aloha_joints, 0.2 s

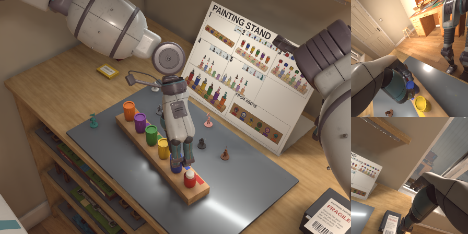R joints 105 55 -92 115 54 -74 72, 704 -207 401, 12 1 -99, 99 -10 12, 119, tips 21 -14 152, 30 130 154, 6 130 155. L joints 96 45 -115 99 125 -48 -78, 562 121 100, 0 0 -100, 34 94 0, 22, tips 21 -36 152, 33 -79 154, 8 -77 154. Torso joints 561. Camera 55 -473 997, 46 55 -70, 76 -64 0
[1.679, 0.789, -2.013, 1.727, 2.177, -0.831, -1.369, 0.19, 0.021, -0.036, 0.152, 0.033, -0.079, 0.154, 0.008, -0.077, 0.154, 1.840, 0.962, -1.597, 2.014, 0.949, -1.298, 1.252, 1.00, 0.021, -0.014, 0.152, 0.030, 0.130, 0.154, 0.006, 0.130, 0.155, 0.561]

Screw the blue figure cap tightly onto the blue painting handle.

[1.649, 0.686, -1.973, 1.609, 2.208, -1.122, -1.723, 0.06, 0.023, -0.063, 0.143, 0.031, -0.064, 0.150, 0.008, -0.064, 0.149, 1.841, 0.962, -1.597, 2.014, 0.950, -1.298, 1.251, 1.00, 0.021, -0.014, 0.152, 0.030, 0.130, 0.154, 0.006, 0.130, 0.155, 0.560]
